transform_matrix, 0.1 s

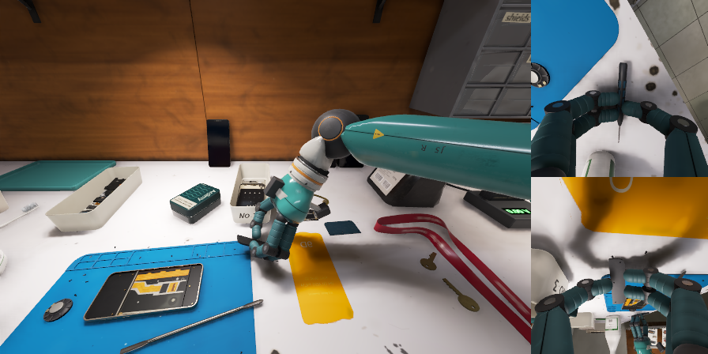R 455 15 767, -13 53 -84, -98 -22 1, 13, tips 0 -17 129, 12 13 131, -12 13 131. L 298 374 756, 2 -1 -100, -76 65 -2, 2, tips 0 11 130, 12 -8 131, -12 -8 131. Base. Head -1 29. Camera 199 -1 1048, 88 -1 -48, -1 -100 0
right matrix: 0.180 -0.975 -0.126 0.455 -0.820 -0.220 0.528 0.015 -0.543 0.008 -0.840 0.767; gripper: 0.013; thumb: 0.000 -0.017 0.129; index: 0.012 0.013 0.131; middle: -0.012 0.013 0.131
left matrix: -0.646 -0.763 0.015 0.298 -0.764 0.646 -0.008 0.374 -0.004 -0.017 -1.000 0.756; gripper: 0.002; thumb: 0.000 0.011 0.130; index: 0.012 -0.008 0.131; middle: -0.012 -0.008 0.131
base: 0.000 0.000 0.000
head: -0.010 0.498

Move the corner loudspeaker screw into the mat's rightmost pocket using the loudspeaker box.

right matrix: 0.181 -0.975 -0.126 0.456 -0.820 -0.220 0.528 0.009 -0.543 0.008 -0.840 0.767; gripper: 0.000; thumb: 0.000 -0.015 0.128; index: 0.012 0.011 0.129; middle: -0.012 0.010 0.129
left gripper: 0.000; thumb: 0.000 0.007 0.127; index: 0.012 -0.004 0.129; middle: -0.012 -0.004 0.129
head: -0.010 0.495
